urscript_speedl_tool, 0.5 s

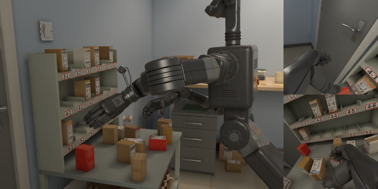R 51 364 1290, -34 61 -72, -90 0 43, 68, tips 15 5 124, 21 88 126, 4 89 125, -12 89 122, -27 91 108. L -183 276 966, -68 64 36, 47 0 88, 75, tips 15 -2 125, 21 -92 126, 4 -92 125, -13 -92 122, -28 -94 108. Base. Camera 1237, 0 19 98, 100 1 0

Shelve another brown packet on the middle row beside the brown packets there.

speedl(in_tool([0.000, -0.001, 0.000, 0.00, 0.00, 0.00]), a=5) # right
rq_move(75) # right
set_thumb([0.000, 0.000, 0.000]) # right
set_index([0.000, 0.000, 0.000]) # right
set_middle([0.000, 0.000, 0.000]) # right
set_ring([0.000, 0.000, 0.000]) # right
set_little([0.000, 0.000, 0.000]) # right
speedl(in_tool([0.000, 0.000, -0.001, 0.00, 0.00, 0.00]), a=5) # left
rq_move(55) # left
set_thumb([0.000, 0.000, 0.000]) # left
set_index([0.000, 0.000, 0.000]) # left
set_middle([0.000, 0.000, 0.000]) # left
set_ring([0.000, 0.000, 0.000]) # left
set_little([0.000, 0.000, 0.000]) # left
set_base([-0.077, 0.244, 0.258])
